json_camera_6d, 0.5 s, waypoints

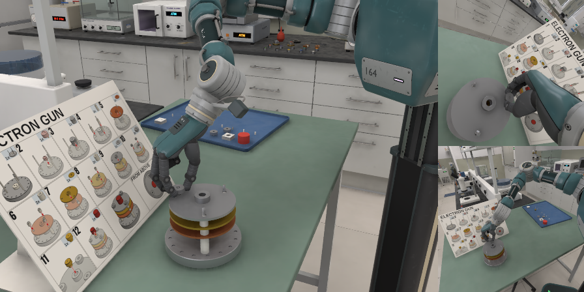R -78 79 808, 2 92 39, -90 19 -40, 15, tips 14 31 124, 24 60 125, 6 63 125, -10 42 56, -22 42 51. Base. Camera 523, -1 -91 -41
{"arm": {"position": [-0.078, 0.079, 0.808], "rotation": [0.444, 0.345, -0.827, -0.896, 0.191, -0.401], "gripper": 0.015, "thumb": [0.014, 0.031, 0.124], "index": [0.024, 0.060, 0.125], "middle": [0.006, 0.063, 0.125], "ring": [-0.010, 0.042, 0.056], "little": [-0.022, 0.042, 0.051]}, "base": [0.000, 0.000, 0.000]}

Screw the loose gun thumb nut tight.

{"arm": {"position": [-0.077, 0.080, 0.809], "rotation": [-0.579, 0.338, -0.742, -0.815, -0.219, 0.537], "gripper": 0.001, "thumb": [0.018, 0.047, 0.119], "index": [0.022, 0.051, 0.122], "middle": [0.006, 0.053, 0.121], "ring": [-0.010, 0.042, 0.056], "little": [-0.021, 0.041, 0.051]}, "base": [0.000, 0.000, 0.000]}
